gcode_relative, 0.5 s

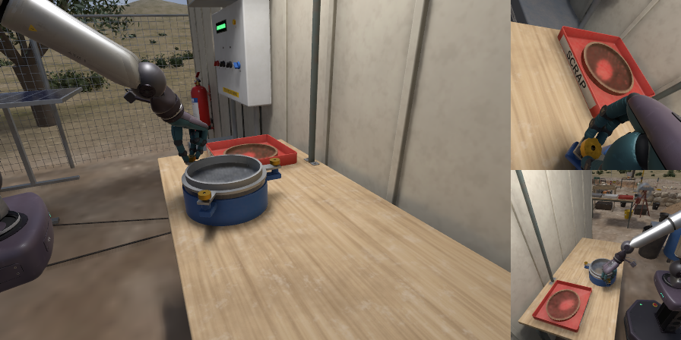R 501 45 903, -1 0 -100, 90 43 -1, 18, tips 14 30 124, 24 62 125, 7 63 125, -10 43 56, -22 42 51. Base. Camera 243 -675 1162, 50 77 -39, 83 -56 -4

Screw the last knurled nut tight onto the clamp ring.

G91 G1 X-0.1 Y0.1 Z-1.0 A-0.1 B-0.1 C-23.9 S3.3
